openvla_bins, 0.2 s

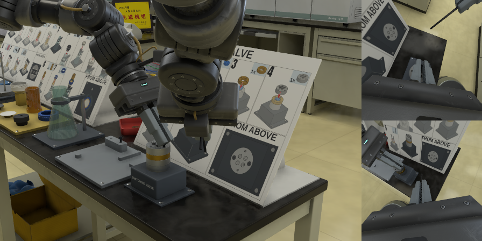R 35 19 718, 10 45 89, 99 5 -14, 3. L -33 33 860, 49 86 -15, -65 24 -72, 7. Base. Camera 423, 0 -95 -32

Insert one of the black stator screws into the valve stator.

128 128 128 128 128 128 0 128 129 129 128 128 128 1 128 128 128
